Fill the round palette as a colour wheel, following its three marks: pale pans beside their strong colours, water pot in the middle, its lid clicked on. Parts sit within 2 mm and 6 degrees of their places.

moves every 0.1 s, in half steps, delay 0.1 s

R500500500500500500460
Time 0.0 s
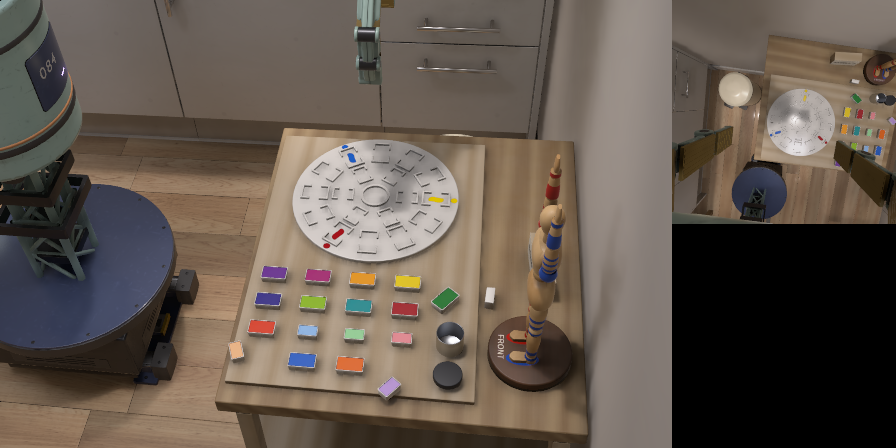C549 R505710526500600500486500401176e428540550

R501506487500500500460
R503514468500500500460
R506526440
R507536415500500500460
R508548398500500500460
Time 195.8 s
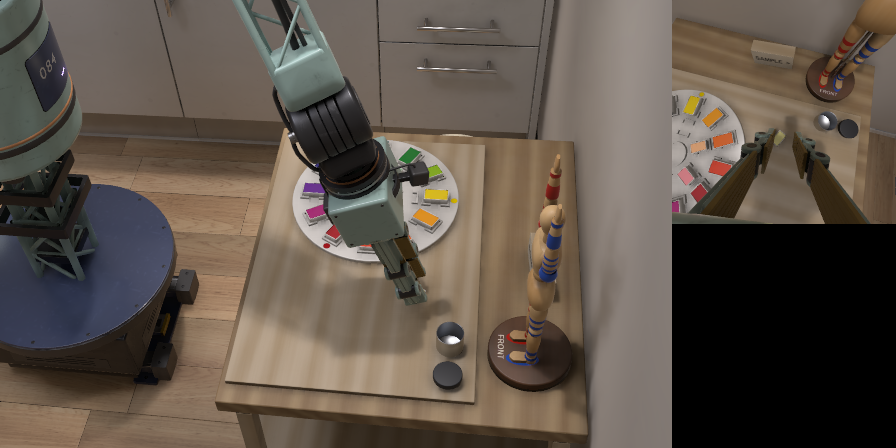C549 R514765455528596499496501400036e440584494

R501500504499522513500
R504500505502524514500
R502500506503528516500
R501502504503532518500
R504500505505534517500
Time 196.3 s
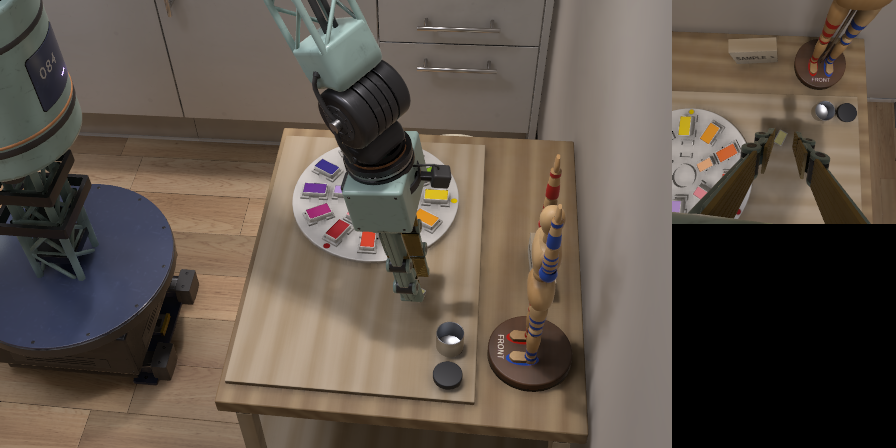C549 R514765456517598496475501403036e444585499

R504500505505536517500
R502500506507536517500
R503500503506528513500
R503504503505518509500
R501514504
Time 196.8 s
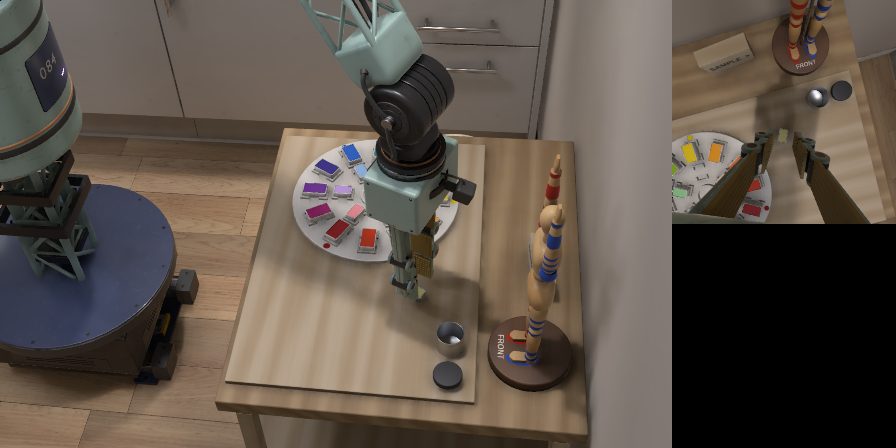C549 R515765457502600499447500415036e449590501

R501520502
R498514501500500500500
hold
hold
R500510500
R502520499500502500500
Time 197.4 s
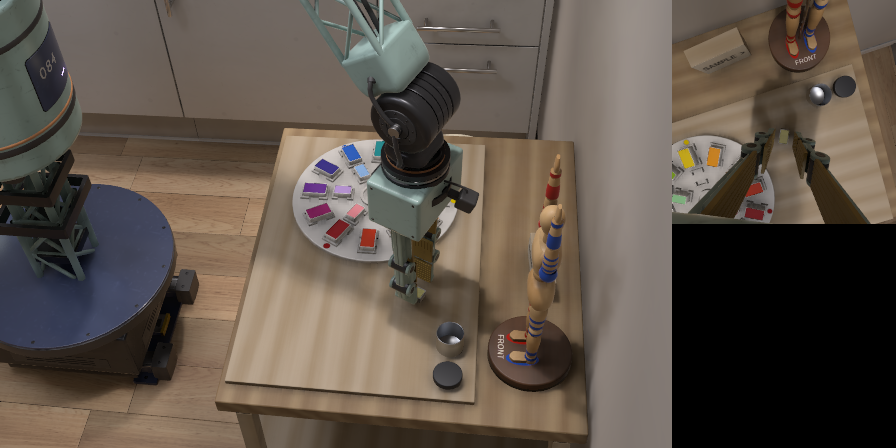C549 R515767458500600500444500417036e451593500

R502520499
R500514500
hold
hold
hold
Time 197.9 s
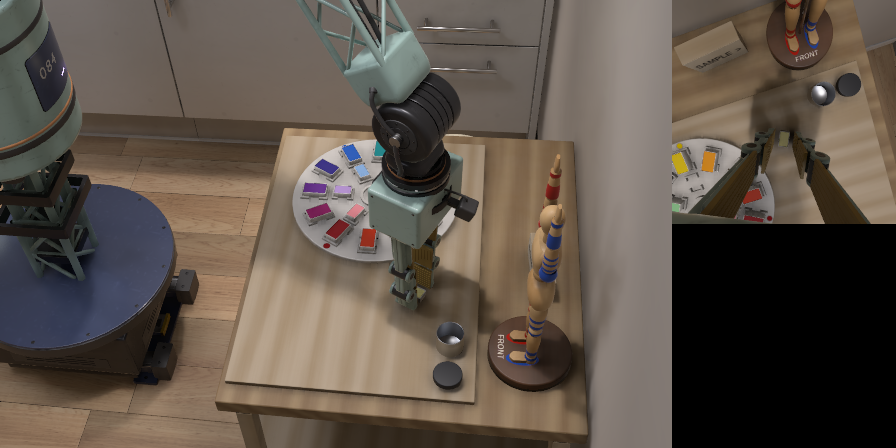C549 R515771458500600500443500418036e452596500

hold
hold
R500500500500500500478
hold
hold
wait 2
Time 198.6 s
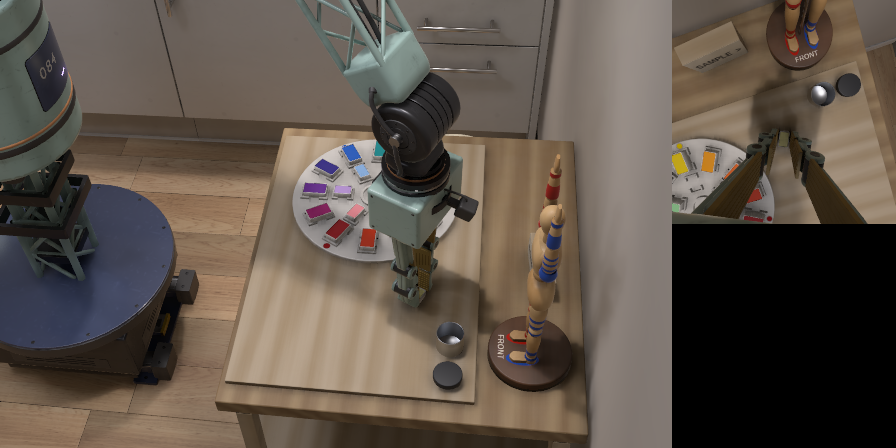C549 R515771458500600500443500418019e452596500

hold
R500490500
R500470500500500500494
R499458513500496500500
R500464537500490500500
R502474570500482500500
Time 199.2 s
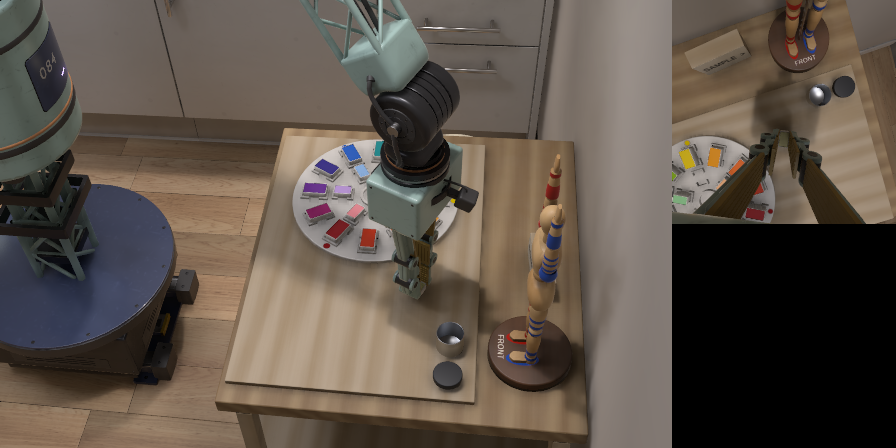C549 R515766459500600500444500417018e451592501

R500478600501474502500
R498484621501468502500
R498490630501464502500
R499496625502466501500
R499504613503470503500
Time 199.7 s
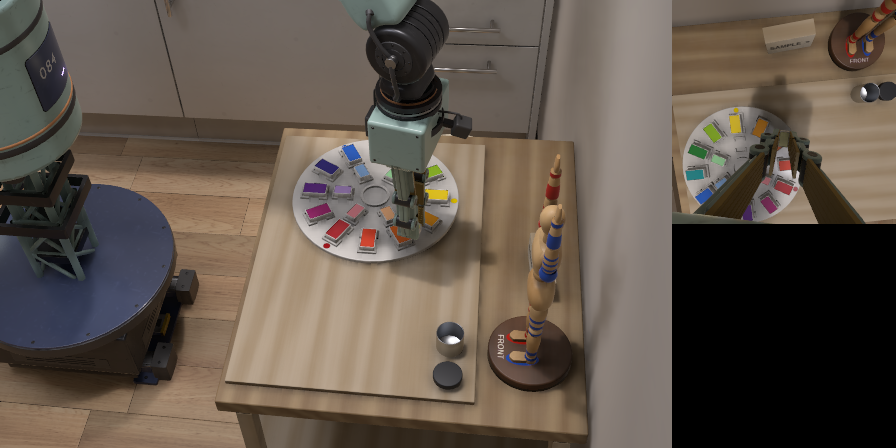C549 R515761485501600498466499406018e453580518

R499510592505476503500
R500514565504484501500
R500518537504490501500
R500522515
R501520502
